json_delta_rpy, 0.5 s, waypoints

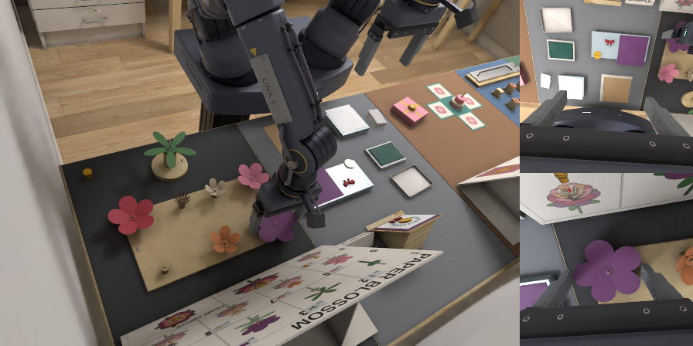R 487 -238 38, 0 0 -100, -6 -100 0, 96. L 377 -5 308, 0 0 -100, 0 -100 0, 110. Base. Camera 753 -570 677, -47 43 -77, 47 86 20

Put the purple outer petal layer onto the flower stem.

{"right": {"position": {"x": -0.1, "y": 0.1, "z": 0.3}, "rotation": {"roll": 0.2, "pitch": 0.1, "yaw": -0.1}, "grip": 0.82}, "left": {"position": {"x": 0.0, "y": -0.1, "z": 0.0}}, "base": {"forward": -0.1, "left": 0.1, "turn_left": 0.0}}
